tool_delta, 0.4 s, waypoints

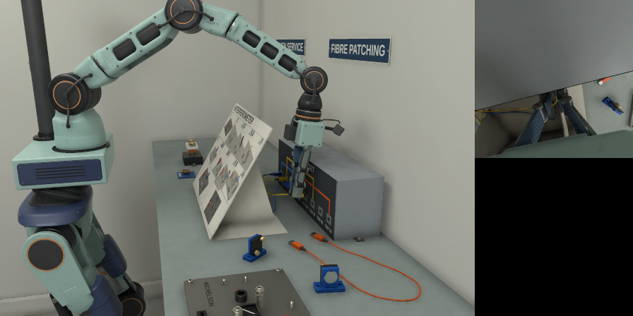R 147 376 1051, -13 99 -2, 20 0 -98, 12. Base. Camera 460, 0 27 96, 100 1 0

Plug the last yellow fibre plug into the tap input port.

R502509504499500499488 B500500500
